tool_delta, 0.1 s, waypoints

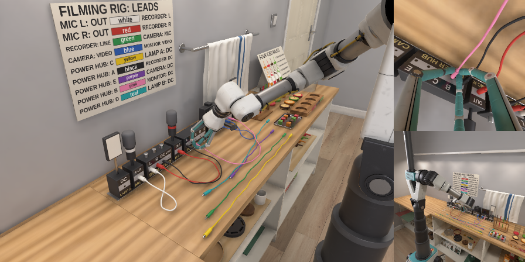R -4 558 947, -41 86 31, -60 0 -80, 4, tips 0 -17 199, 4 1 201, -3 1 201. Base. Camera 600, 0 46 89, 100 0 0

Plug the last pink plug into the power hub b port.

R496500499500500500517t500516495i475487487m524487487 B499500500
